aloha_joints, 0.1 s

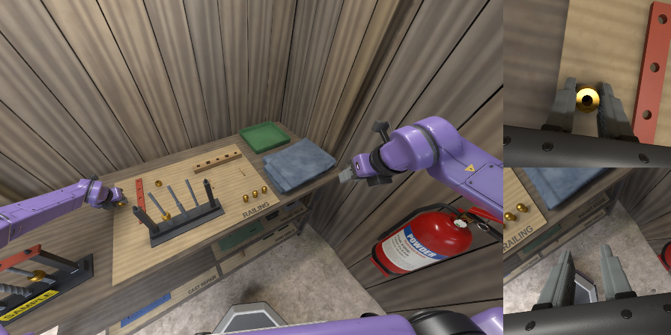R joints 158 89 47 134 56 108 11, 423 -318 315, 43 0 -90, 0 -100 0, 32. L joints 104 60 38 71 85 38 26, 597 549 30, 40 16 -90, 39 -92 1, 28. Torso joints 817. Base. Head -5 46. Camera 131 -7 684, 69 -6 -72, -9 -100 0
[1.812, 1.052, 0.664, 1.236, 1.489, 0.670, 0.459, 0.29, 2.751, 1.549, 0.820, 2.346, 0.970, 1.886, 0.192, 0.34, 0.817, 0.000, 0.000, 0.000, -0.086, 0.802]

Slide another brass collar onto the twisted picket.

[1.980, 1.098, 0.601, 1.401, 1.343, 0.764, 0.565, 0.00, 2.752, 1.556, 0.821, 2.348, 0.965, 1.891, 0.186, 0.34, 0.817, 0.000, 0.000, 0.000, -0.087, 0.802]
